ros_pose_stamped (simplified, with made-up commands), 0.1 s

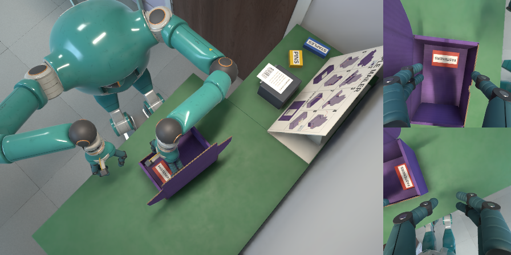R 473 -165 136, 21 -2 -98, -11 -99 0, 34, tips 0 -26 146, 12 25 146, -12 25 147. L 543 -7 115, 5 -21 -98, -98 -20 0, 92, tips 0 55 145, 12 -54 146, -12 -54 146. Base. Camera 813 -14 1159, -30 13 -95, 51 86 -4
right_pose: {position: {x: 0.4727, y: -0.1650, z: 0.1363}, orientation: {x: 0.993, y: -0.055, z: 0.104, w: 0.004}}
right_gripper: {position: 0.0339}
right_thumb: {thumb_x: 0.0000, thumb_y: -0.0262, thumb_z: 0.1457}
right_index: {index_x: 0.0115, index_y: 0.0250, index_z: 0.1464}
right_middle: {middle_x: -0.0115, middle_y: 0.0246, middle_z: 0.1468}
left_pose: {position: {x: 0.5426, y: -0.0070, z: 0.1152}, orientation: {x: 0.772, y: -0.627, z: 0.083, w: 0.066}}
left_gripper: {position: 0.0924}
left_thumb: {thumb_x: 0.0000, thumb_y: 0.0553, thumb_z: 0.1453}
left_index: {index_x: 0.0115, index_y: -0.0542, index_z: 0.1465}
left_middle: {middle_x: -0.0115, middle_y: -0.0541, middle_z: 0.1462}
base: {forward: 0.0000, left: 0.0000, turn_left: 0.000}

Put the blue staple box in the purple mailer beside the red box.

right_pose: {position: {x: 0.4728, y: -0.1643, z: 0.1363}, orientation: {x: 0.993, y: -0.055, z: 0.104, w: 0.005}}
right_gripper: {position: 0.0341}
right_thumb: {thumb_x: 0.0000, thumb_y: -0.0264, thumb_z: 0.1459}
right_index: {index_x: 0.0115, index_y: 0.0249, index_z: 0.1468}
right_middle: {middle_x: -0.0115, middle_y: 0.0246, middle_z: 0.1470}
left_pose: {position: {x: 0.5293, y: 0.0429, z: 0.1282}, orientation: {x: 0.808, y: -0.579, z: 0.090, w: 0.055}}
left_gripper: {position: 0.0904}
left_thumb: {thumb_x: 0.0000, thumb_y: 0.0543, thumb_z: 0.1453}
left_index: {index_x: 0.0115, index_y: -0.0537, index_z: 0.1472}
left_middle: {middle_x: -0.0115, middle_y: -0.0529, middle_z: 0.1462}
base: {forward: 0.0001, left: 0.0000, turn_left: 0.000}
